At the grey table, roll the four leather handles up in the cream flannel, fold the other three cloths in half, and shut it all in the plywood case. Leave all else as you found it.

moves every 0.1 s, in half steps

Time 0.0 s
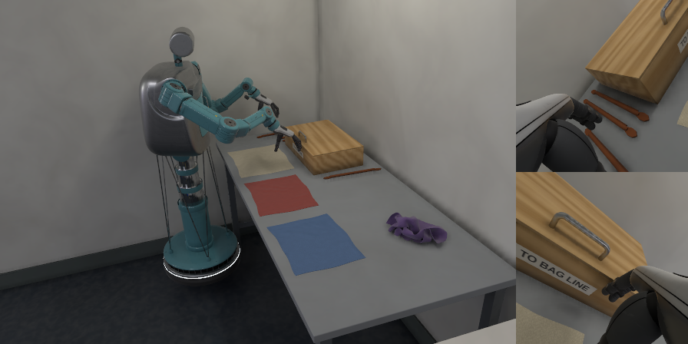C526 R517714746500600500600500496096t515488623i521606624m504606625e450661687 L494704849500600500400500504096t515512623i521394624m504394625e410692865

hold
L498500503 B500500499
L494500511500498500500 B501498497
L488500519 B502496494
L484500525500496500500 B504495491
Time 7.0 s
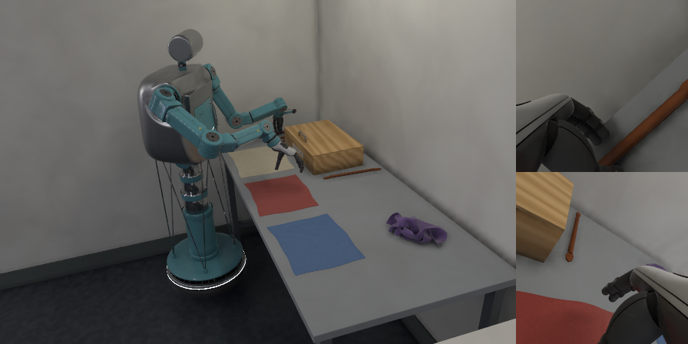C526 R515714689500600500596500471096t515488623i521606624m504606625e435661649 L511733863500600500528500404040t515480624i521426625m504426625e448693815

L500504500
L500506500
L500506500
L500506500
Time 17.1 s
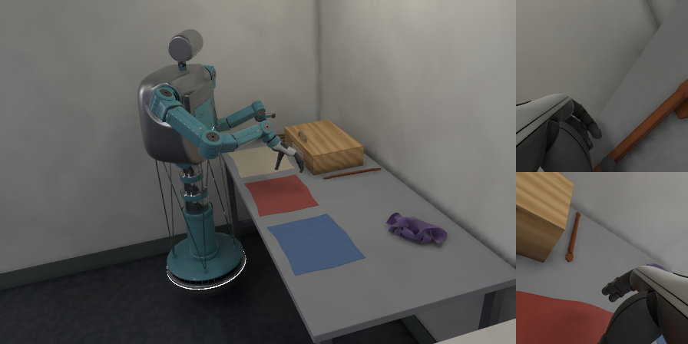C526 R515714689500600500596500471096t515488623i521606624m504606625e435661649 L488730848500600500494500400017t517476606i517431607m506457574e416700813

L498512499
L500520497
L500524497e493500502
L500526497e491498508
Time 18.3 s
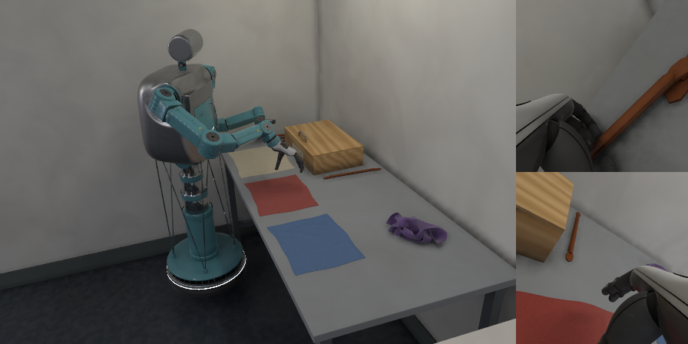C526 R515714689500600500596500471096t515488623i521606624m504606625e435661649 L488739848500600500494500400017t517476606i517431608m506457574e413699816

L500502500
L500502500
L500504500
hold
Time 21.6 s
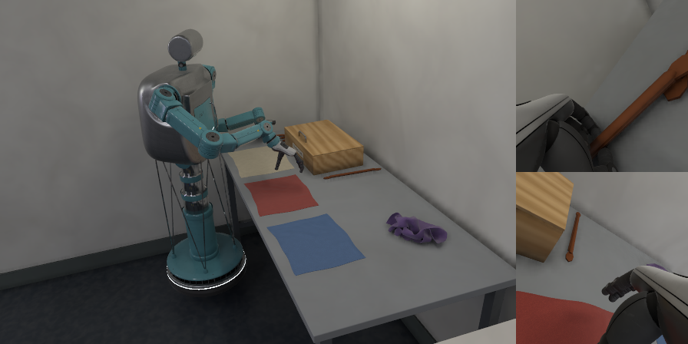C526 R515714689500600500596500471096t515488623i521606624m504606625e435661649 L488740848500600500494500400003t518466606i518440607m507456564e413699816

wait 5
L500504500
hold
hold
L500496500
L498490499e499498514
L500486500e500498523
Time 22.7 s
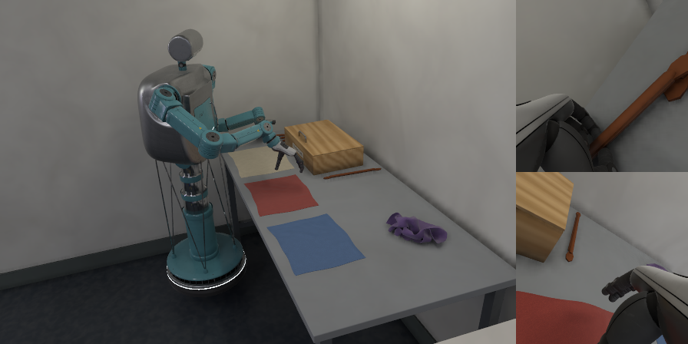C526 R515714689500600500596500471096t515488623i521606624m504606625e435661649 L488739848500600500494500400003t518466606i518440607m507456564e413699817

L500484500e502496521
L500484500e503498512
L500484500e502498507
L500486500
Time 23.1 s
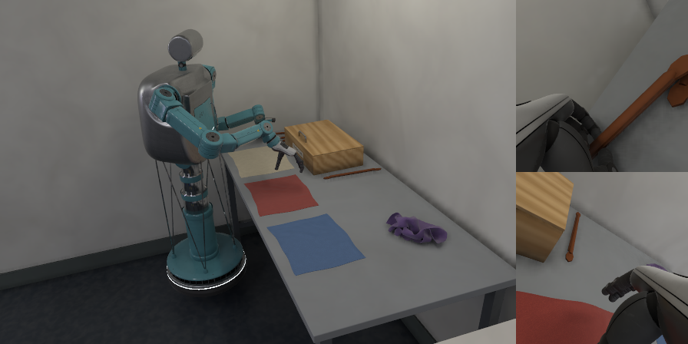C526 R515714689500600500596500471096t515488623i521606624m504606625e435661649 L488736848500600500494500400003t518466606i518440607m507456564e413699820

L500484500
L500484500
L502486501
L502492501
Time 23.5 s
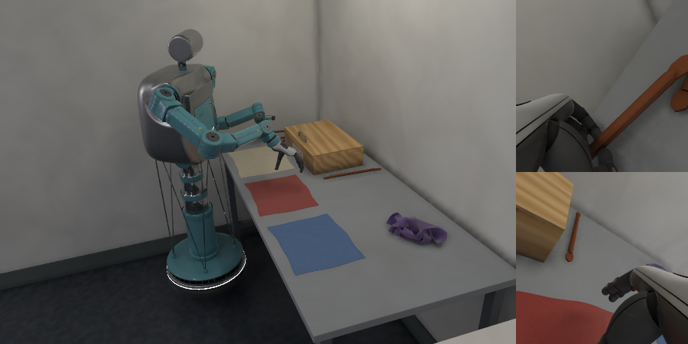C526 R515714689500600500596500471096t515488623i521606624m504606625e435661649 L488733848500600500494500400003t518466606i518440607m507456564e414699820

hold
hold
L487498490500504500500
L474496478500508500500
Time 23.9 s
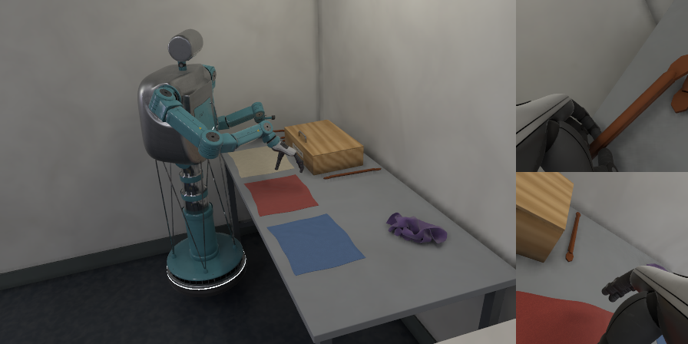C526 R515714689500600500596500471096t515488623i521606624m504606625e435661649 L487733847500600500493500400003t518466606i518440607m507456564e413699820

L460494467500512500500
L454494461500516500500
L456496455500520500500e441488508
L463496452500522500500e450482533
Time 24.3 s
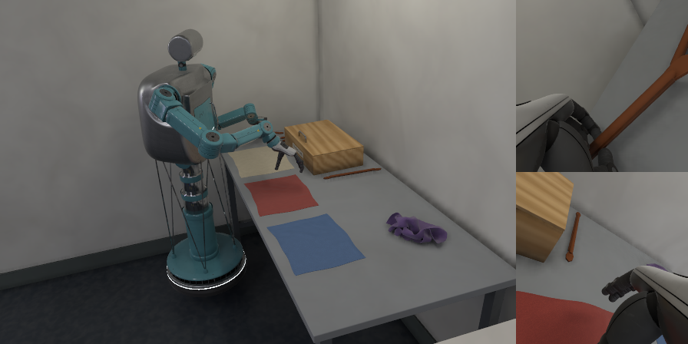C526 R515714689500600500596500471096t515488623i521606624m504606625e435661649 L478731839500600500481500402003t518466606i518440607m507456564e401697820

L474496451500524500500e465482544
L483498450499524502500e480482543
L488500449499526502500e491486538
L491500448499526502500e494490525
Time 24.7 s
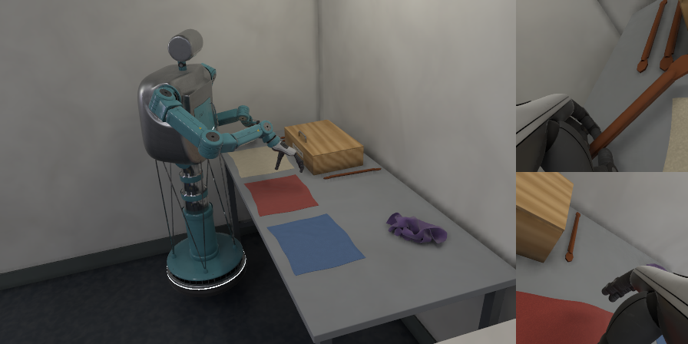C526 R515714689500600500596500471096t515488623i521606624m504606625e435661649 L474731828500600500464500407003t518466606i518440607m507456564e396693828

L496500449500524500500e496496509
L497500450500524500500
L498500449499526502500
L498500449497526500500
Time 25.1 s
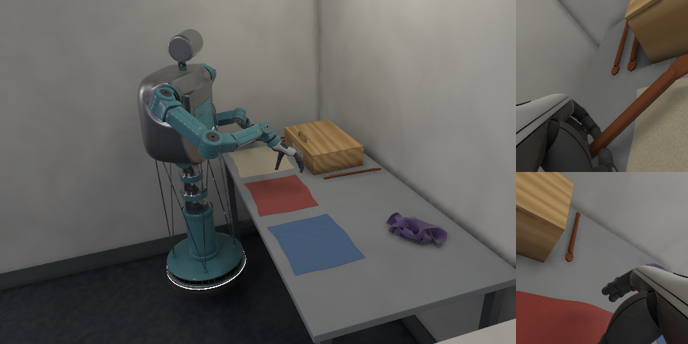C526 R515714689500600500596500471096t515488623i521606624m504606625e435661649 L473731817500600501447500415003t518466606i518440607m507456564e395693829

L500500450498524499500
L499500452500524500500
L500500450500526500500
L498500449500526500500e509502504
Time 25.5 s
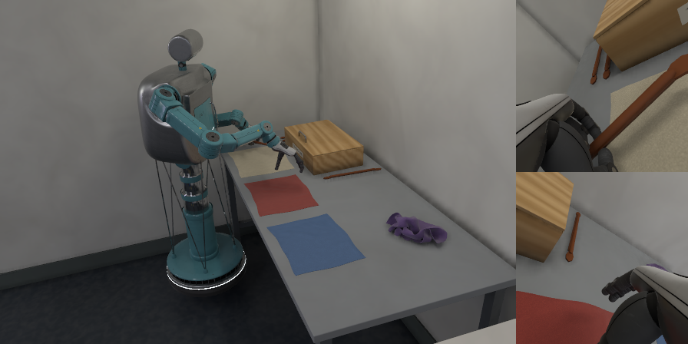C526 R515714689500600500596500471096t515488623i521606624m504606625e435661649 L473731807500600501432500426003t518466606i518440607m507456564e395693829

L500500450500524500500e512502504
L500500450499524502500e512504501
L498500449497526500500
L498500449498526499500
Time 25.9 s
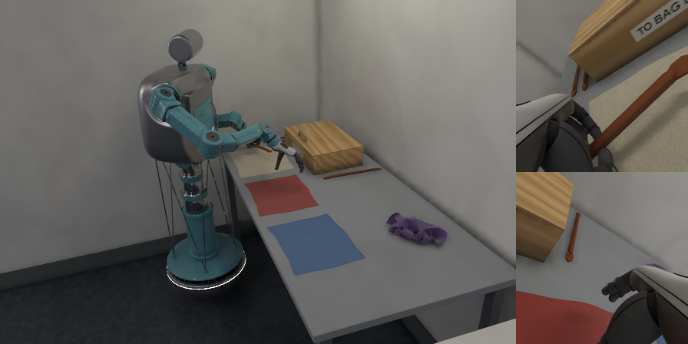C526 R515714689500600500596500471096t515488623i521606624m504606625e435661649 L473731796500600500420500440003t518466606i518440607m507456564e398694829

L500502450500524500500
L501502448500524500500
L500504447499526502500
L501506446499526502500
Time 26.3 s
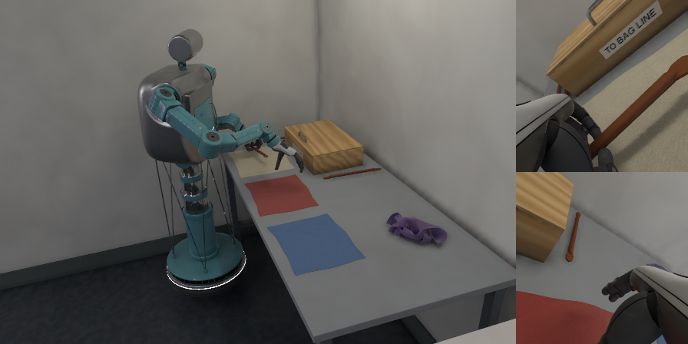C526 R515714689500600500596500471096t515488623i521606624m504606625e435661649 L473731785500600501410500456003t518466606i518440607m507456564e401695827

L502512444498524499500
L504516445498522499500e521508488
L504516455500518500500
L503512470500512500500
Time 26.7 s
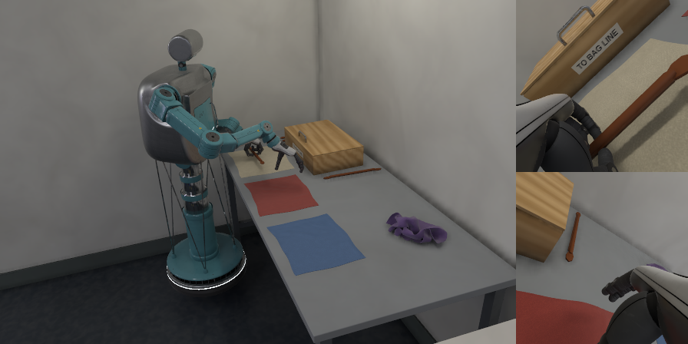C526 R515714689500600500596500471096t515488623i521606624m504606625e435661649 L473734774500600501404500471003t518466606i518440607m507456564e405697824

hold
hold
L498500499
hold
L500500500
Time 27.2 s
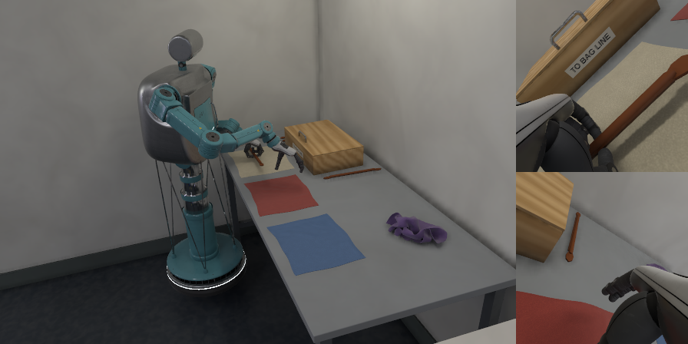C526 R515714689500600500596500471096t515488623i521606624m504606625e435661649 L473735772500600500404500473003t518466606i518440607m507456564e405697823

L500502500
L500504500
L501508498
L501510498
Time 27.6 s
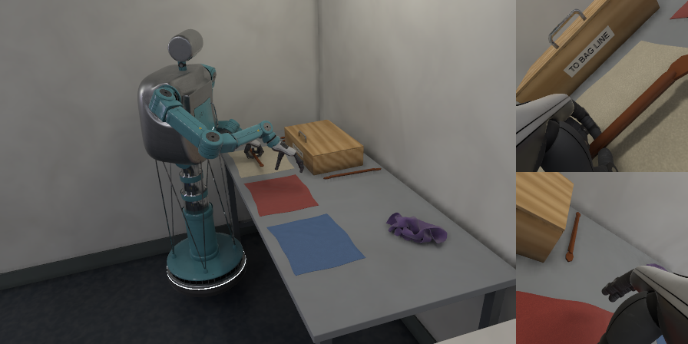C526 R515714689500600500596500471096t515488623i521606624m504606625e435661649 L473736772500600500404500473003t518466606i518440607m507456564e405697823

L501512498
L500512497
L500510497
L501508498
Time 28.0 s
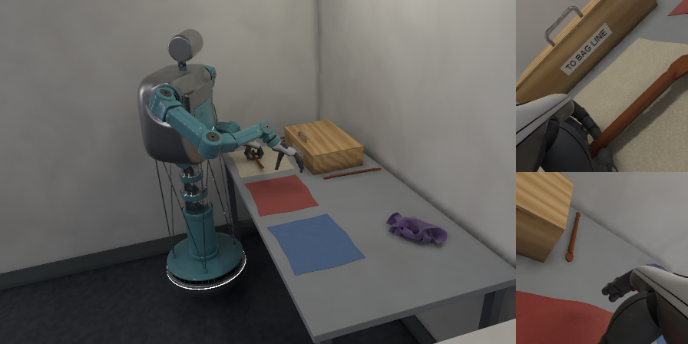C526 R515714689500600500596500471096t515488623i521606624m504606625e435661649 L473739771500600500404500473003t518466606i518440607m507456564e405697823

hold
hold
L500500500
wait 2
Lt500499500i500501500
Lt500499500i500501500
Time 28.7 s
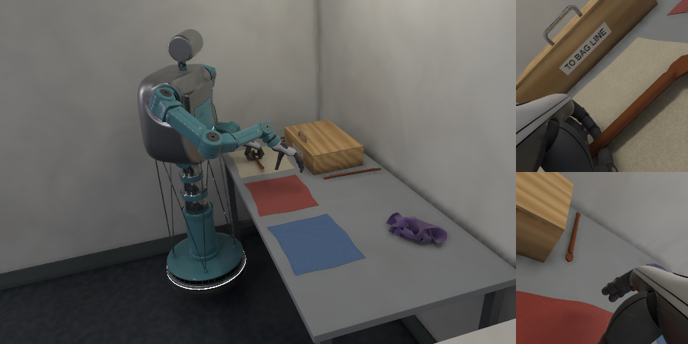C526 R515714689500600500596500471096t515488623i521606624m504606625e435661649 L474739771500600500404500473004t518466606i518440608m507456564e405697823

Lt500501500i500499500
Lt500502500i500498500
Lt500503500i500497500
Lt500503500i500497499
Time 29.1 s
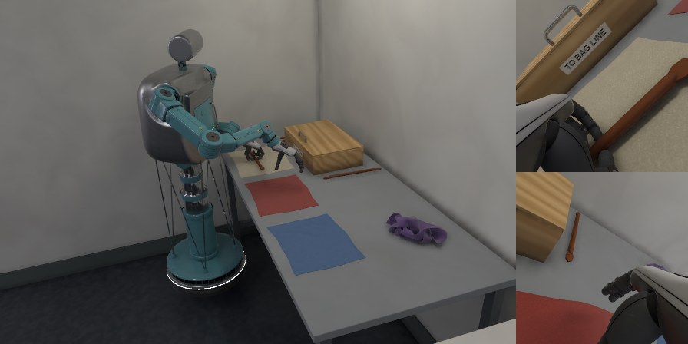C526 R515714689500600500596500471096t515488623i521606624m504606625e435661649 L474739771500600500404500473007t518469606i518437608m507456564e405697823

Lt499507501i499493500m500501504
Lm500500506
Lm500500506
Lt500502500m500500506
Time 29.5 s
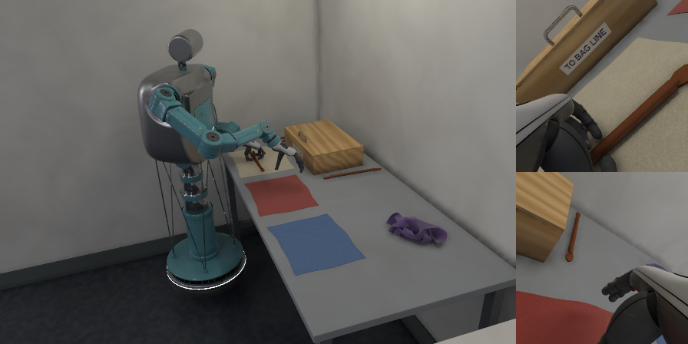C526 R515714689500600500596500471096t515488623i521606624m504606625e435661649 L474739771500600500404500473016t517475607i517431608m507456570e405697823

Lt500501499
hold
hold
Lm500500501
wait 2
L500484500
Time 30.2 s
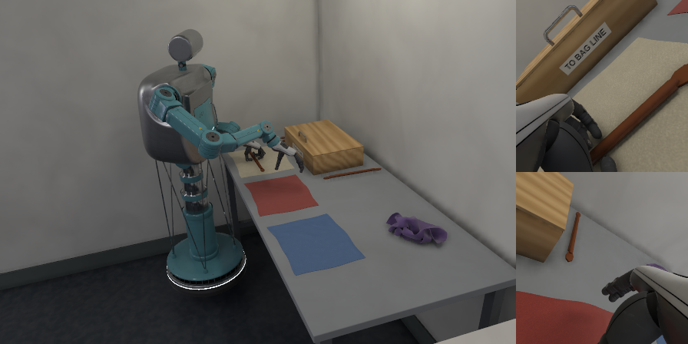C526 R515714689500600500596500471096t515488623i521606624m504606625e435661649 L474739771500600500404500473017t517476606i517431608m507456574e405697823

L502466501
L506454509500506500500
L513448520500512500500
L520446530500516500500e528494536
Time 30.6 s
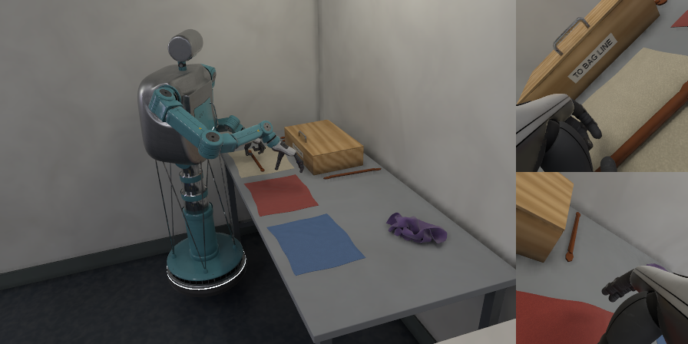C526 R515714689500600500596500471096t515488623i521606624m504606625e435661649 L475730773500600500403500477017t517476606i517431608m507456574e406697824

L520450533500516500500e530492540
L517462528500512500500
L511476518500508500500
L505488506
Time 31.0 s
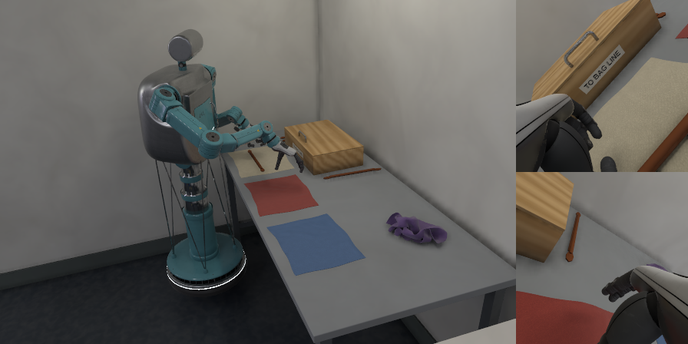C526 R515714689500600500596500471096t515488623i521606624m504606625e435661649 L478722779500600500401500486017t517476606i517431608m507456574e411695831

L502496501502502501500
L500500500
L500500500500500500500
hold
B499502496
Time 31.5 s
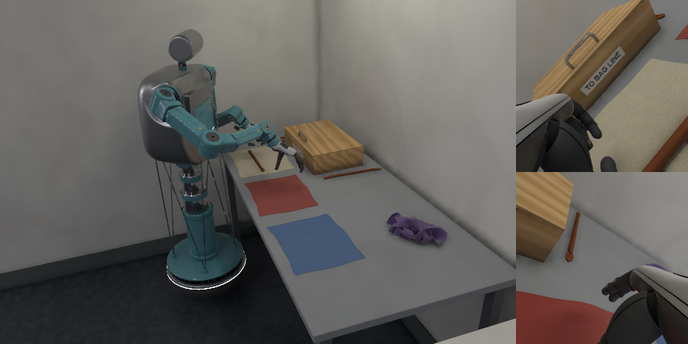C526 R515714689500600500596500471096t515488623i521606624m504606625e435661649 L479721779500600500401500487017t517476606i517431608m507456574e412696831

B496506483
B492513465
B488519450
B486522441
